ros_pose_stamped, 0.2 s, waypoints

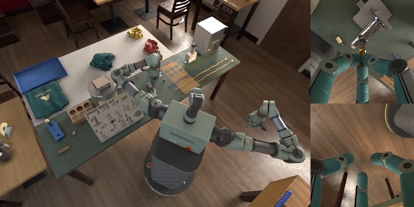R 317 -408 266, 0 0 -100, 0 100 0, 31, tips 0 -24 147, 20 12 147, -20 12 146. L 381 385 258, -1 -1 -100, 70 72 -2, 1, tips 0 8 146, 7 -5 146, -8 -4 146. Base. Camera -475 7 1385, 49 20 -85, 42 -91 3
right_pose: {position: {x: 0.3165, y: -0.4082, z: 0.2663}, orientation: {x: -0.001, y: -1.000, z: 0.000, w: 0.002}}
right_gripper: {position: 0.0307}
right_thumb: {thumb_x: 0.0000, thumb_y: -0.0237, thumb_z: 0.1467}
right_index: {index_x: 0.0201, index_y: 0.0116, index_z: 0.1466}
right_middle: {middle_x: -0.0200, middle_y: 0.0117, middle_z: 0.1464}
left_pose: {position: {x: 0.3808, y: 0.3852, z: 0.2580}, orientation: {x: -0.377, y: -0.926, z: 0.008, w: 0.003}}
left_gripper: {position: 0.0014}
left_thumb: {thumb_x: 0.0000, thumb_y: 0.0082, thumb_z: 0.1457}
left_index: {index_x: 0.0072, index_y: -0.0045, index_z: 0.1461}
left_middle: {middle_x: -0.0084, middle_y: -0.0044, middle_z: 0.1457}
base: {forward: 0.0000, left: 0.0000, turn_left: 0.000}

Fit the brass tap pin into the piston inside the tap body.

right_pose: {position: {x: 0.3167, y: -0.4084, z: 0.2661}, orientation: {x: -0.001, y: -1.000, z: 0.000, w: 0.002}}
right_gripper: {position: 0.0306}
right_thumb: {thumb_x: 0.0000, thumb_y: -0.0230, thumb_z: 0.1464}
right_index: {index_x: 0.0206, index_y: 0.0113, index_z: 0.1464}
right_middle: {middle_x: -0.0206, middle_y: 0.0122, middle_z: 0.1465}
left_pose: {position: {x: 0.3808, y: 0.3858, z: 0.2518}, orientation: {x: -0.381, y: -0.924, z: 0.008, w: 0.004}}
left_gripper: {position: 0.0051}
left_thumb: {thumb_x: 0.0000, thumb_y: -0.0066, thumb_z: 0.1370}
left_index: {index_x: -0.0117, index_y: 0.0066, index_z: 0.1330}
left_middle: {middle_x: 0.0097, middle_y: 0.0056, middle_z: 0.1337}
base: {forward: 0.0001, left: -0.0001, turn_left: 0.000}
